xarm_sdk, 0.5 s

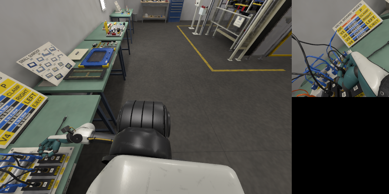R 514 -133 125, 40 90 -21, 92 -40 1, 1, tips 18 35 106, 19 57 107, 7 45 63, -10 43 55, -22 42 50. Base. Head -85 49. Camera -1 -81 680, 6 -65 -75, -100 -9 0
arm.set_servo_cartesian([514.0, -132.7, 124.5, 178.5, -78.2, 67.7])
arm.set_gripper_position(7)
arm.move_thumb(18.1, 35.5, 105.6)
arm.move_index(18.6, 57.3, 106.6)
arm.move_middle(6.8, 45.2, 62.9)
arm.move_ring(-10.1, 43.3, 55.4)
arm.move_little(-21.9, 41.9, 50.4)
base.move(0.0, 0.0, 0.0)
head.move(-84.9, 48.9)

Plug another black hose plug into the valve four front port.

arm.set_servo_cartesian([515.5, -122.9, 98.6, 180.3, -78.0, 65.7])
arm.set_gripper_position(0)
arm.move_thumb(20.6, 55.0, 93.1)
arm.move_index(23.0, 38.2, 94.2)
arm.move_middle(6.8, 44.5, 62.5)
arm.move_ring(-10.3, 43.6, 55.2)
arm.move_little(-21.5, 41.9, 50.4)
